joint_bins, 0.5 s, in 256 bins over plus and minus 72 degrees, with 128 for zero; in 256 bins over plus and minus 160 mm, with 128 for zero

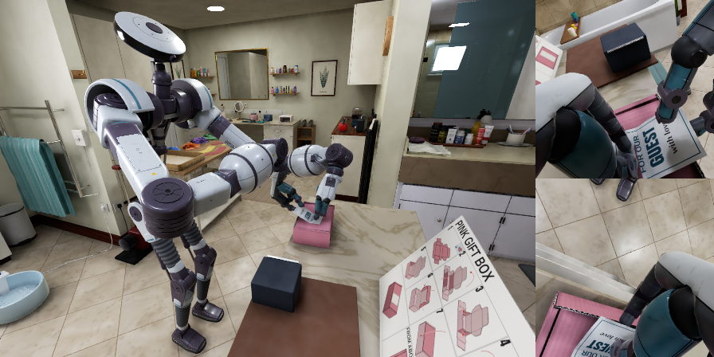R joints 77 31 -77 113 60 -84 -92, 624 19 115, 74 5 -67, -65 26 -71, 9, tips 22 38 153, 23 79 155, 9 55 93. L joints 58 15 -30 78 69 -96 -45, 709 21 87, -20 -1 -98, -10 99 1, 0, tips 23 -47 150, 25 -72 152, 9 -54 85. Torso joints 538. Base. Camera 835 -812 585, -34 86 -38, 93 36 -3

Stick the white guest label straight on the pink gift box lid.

129 146 134 145 136 126 126 50 129 123 128 128 132 128 128 128 128 122 131 129 143 129 126 137 16 128 131 129 127 125 128 128 128 130 128 128 128 128
